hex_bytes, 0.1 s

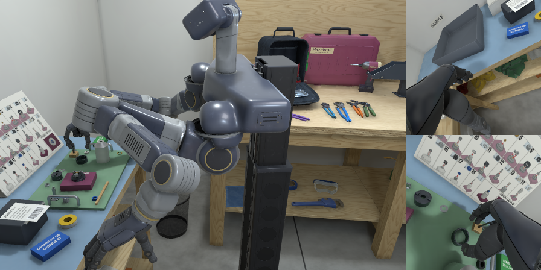R -503 607 1205, 0 100 -1, -99 1 11, 50, tips 15 15 124, 24 80 126, 6 81 125, -10 40 66, -22 39 59. L -160 516 505, 0 100 0, 100 0 9, 96, tips 15 12 123, 21 -106 124, 4 -106 125, -13 -107 122, -28 -104 102. Base. Camera 699, 0 42 91, 100 -1 0

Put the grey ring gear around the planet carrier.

7EF80C86E7F48037F974E800800800800800800800800800800800800800800800800800800800800800000800800800800800800800800800800800800800800800800800800
